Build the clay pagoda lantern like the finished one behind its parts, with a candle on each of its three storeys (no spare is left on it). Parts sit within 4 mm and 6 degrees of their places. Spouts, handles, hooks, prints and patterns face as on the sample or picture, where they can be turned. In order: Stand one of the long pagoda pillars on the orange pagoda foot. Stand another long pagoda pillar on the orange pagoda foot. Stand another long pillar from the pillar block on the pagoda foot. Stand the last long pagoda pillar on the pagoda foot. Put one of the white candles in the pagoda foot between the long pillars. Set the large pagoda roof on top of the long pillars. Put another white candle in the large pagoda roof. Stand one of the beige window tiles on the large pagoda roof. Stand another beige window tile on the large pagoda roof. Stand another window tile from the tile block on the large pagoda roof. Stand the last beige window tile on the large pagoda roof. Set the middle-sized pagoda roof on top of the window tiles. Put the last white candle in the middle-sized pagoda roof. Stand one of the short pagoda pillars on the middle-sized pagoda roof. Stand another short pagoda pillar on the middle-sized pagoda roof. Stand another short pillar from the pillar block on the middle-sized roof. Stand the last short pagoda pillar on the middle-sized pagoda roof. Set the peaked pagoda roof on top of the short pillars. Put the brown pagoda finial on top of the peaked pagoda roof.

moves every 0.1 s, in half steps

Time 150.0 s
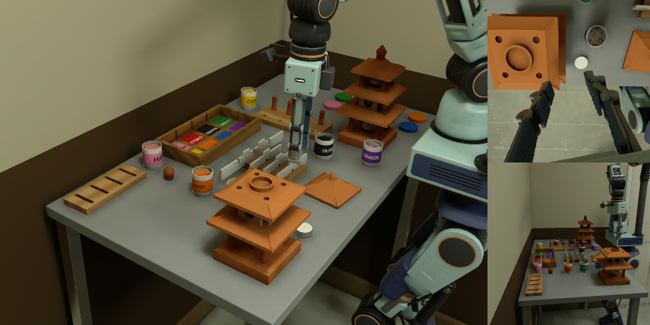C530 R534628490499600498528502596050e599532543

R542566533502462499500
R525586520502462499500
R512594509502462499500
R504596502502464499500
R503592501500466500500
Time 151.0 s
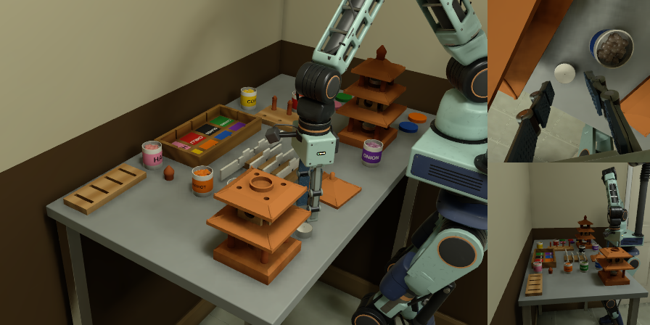C530 R540667495501600500476500597051e586540543

hold
R500500500
hold
R500502500
R498510497
R496520493499500503500
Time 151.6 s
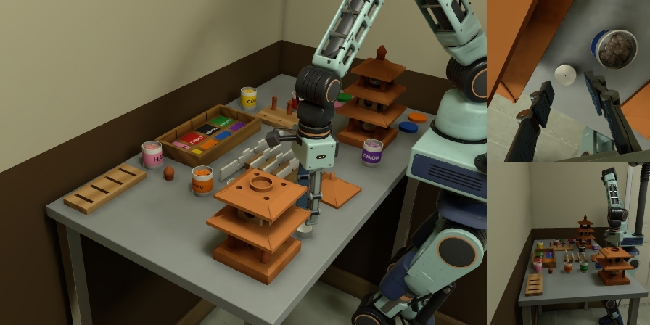C530 R540669495500600500476500597051e585541543

R495530491
R499534494
R498528497
R500518500
R500510500
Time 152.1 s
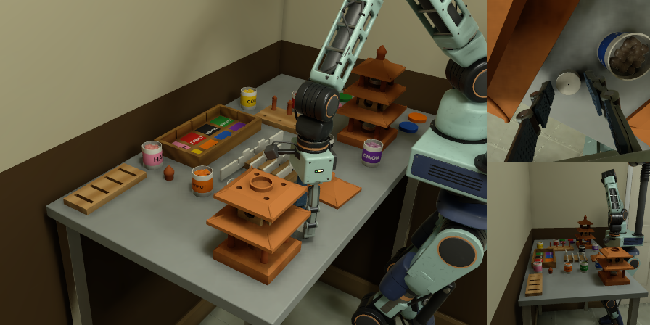C530 R539676494500600500476500597051e581544540

R500506500500500500485
R500504500
hold
hold
hold
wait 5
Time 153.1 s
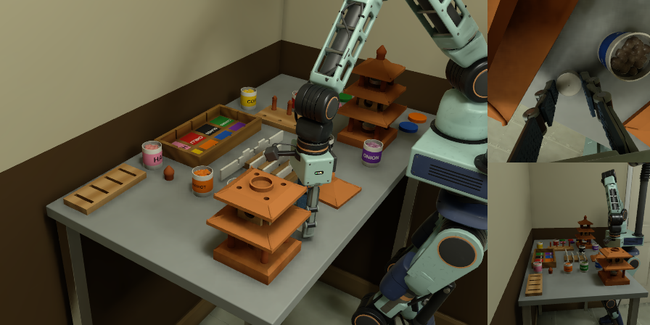C530 R539677494500600500476500597037e581545540

R500486500
R500466500
R500436500e528474521
R498410501e540466526
R498394501e550462522
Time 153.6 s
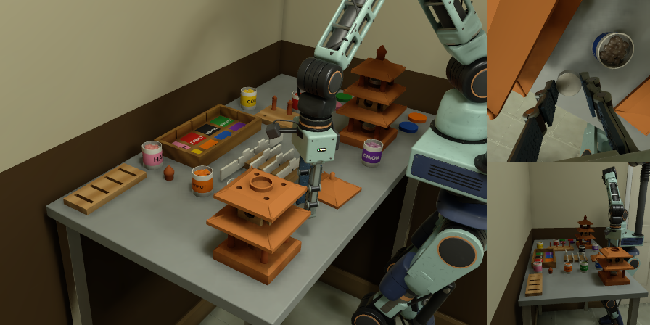C530 R539661494499600500476500597037e587540543

R498390497e549464518
R493390492
R483392487
R465402476
R451414463
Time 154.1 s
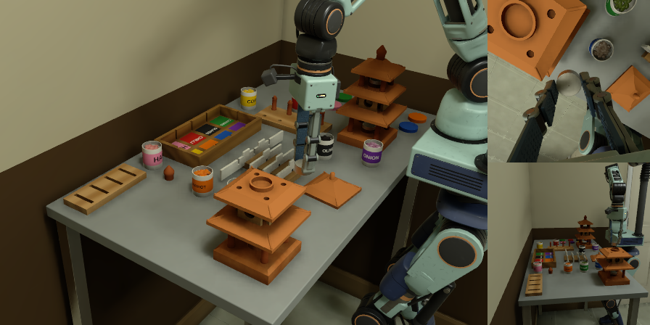C530 R535635491499600500476500597037e596533546

R434438450
R422458444
R422478444
R435490452
R456510468
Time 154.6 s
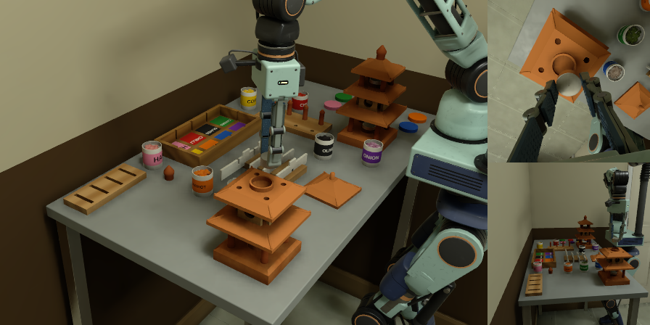C530 R517623477500600500477500597037e582545536

R476528482
R489532493
R496526498
R500516500
hold
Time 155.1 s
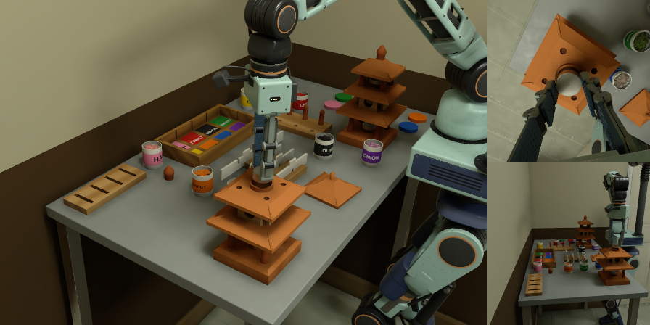C530 R514630475500600500477500597037e578549533

hold
hold
R500502500
R498506501
R498510501
R498510501
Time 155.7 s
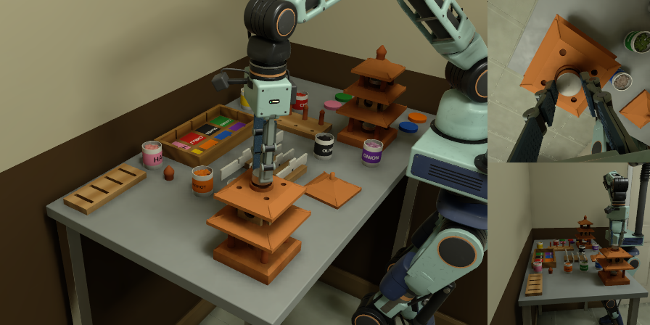C530 R513631475500600500477500597037e578549533

R500508500
R500508500
R500508500
R500508500
R500508500
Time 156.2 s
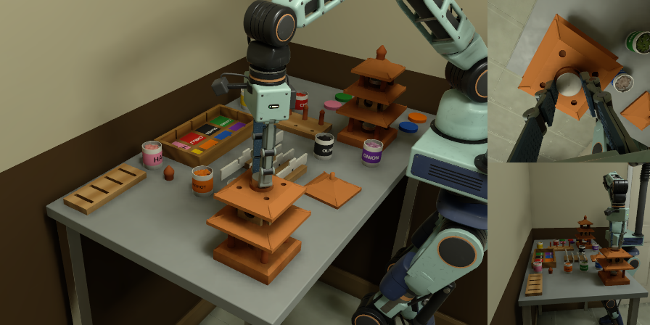C530 R513633475499600500477500597037e578550533

R500510500
hold
R500504500500500500497
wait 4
R500500500
hold
hold
hold
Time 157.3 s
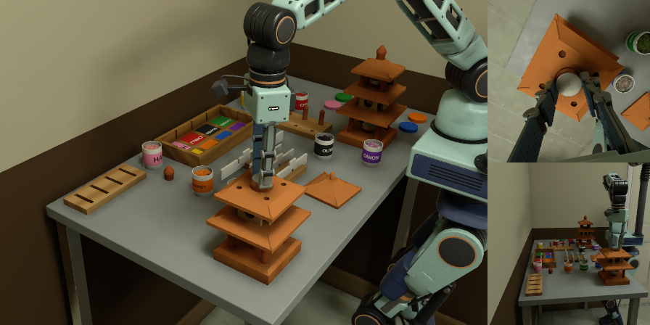C530 R513634475499600500477500597037e577550533

R500502500500500500511
hold
hold
hold
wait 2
R499486503
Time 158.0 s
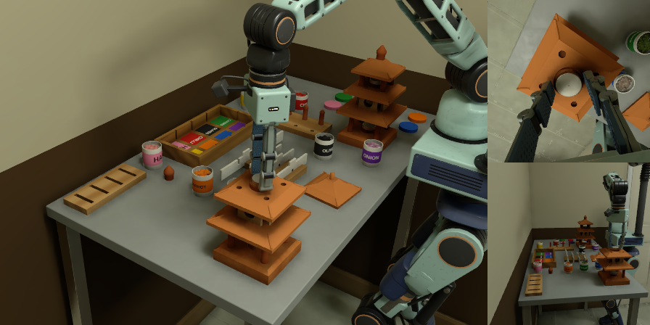C530 R513634475499600500477500597048e577550533

R501470509
R500460537
R499462567500500500484
R500478592500496500500
R502498607500492500500
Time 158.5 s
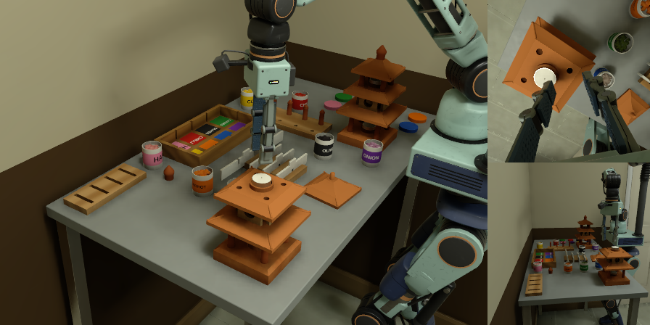C530 R513626488499600500475500597041e582543541

R502510612500490500500
R502516616500490500500
R506516612499490498500
R511518611502488499500
R515518611502488499500
